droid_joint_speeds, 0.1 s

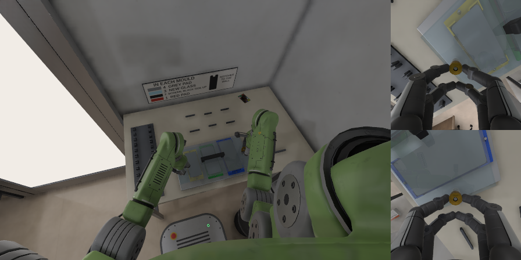R joints 29 -14 34 82 135 127 130, 392 -370 51, 0 0 -100, 91 -41 0, 19, tips 18 -18 146, 18 17 146, -18 5 142, -18 -7 142. L joints -34 -26 68 50 144 111 -132, 386 -10 52, 0 0 -100, -64 -77 0, 19, tips 19 17 146, 18 -18 146, -18 -6 142, -18 6 142. Torso joints 826. Base. Head -15 58. Camera 99 -18 833, 51 -14 -85, -26 -97 0

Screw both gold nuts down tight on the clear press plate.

[-0.01, -0.01, -0.12, 0.17, -0.03, 0.05, 1.07, 0.84, 0.000, -0.028, 0.007, 0.000, 0.037, 0.011, 0.000, 0.016, 0.006, 0.000, -0.017, 0.006, 0.06, -0.06, 0.10, -0.07, 0.04, -0.09, -1.10, 0.84, 0.000, 0.023, 0.007, 0.000, -0.035, 0.010, 0.000, -0.017, 0.006, 0.000, 0.016, 0.006, 0.000, 0.000, 0.000, 0.00, 0.00, 0.00]
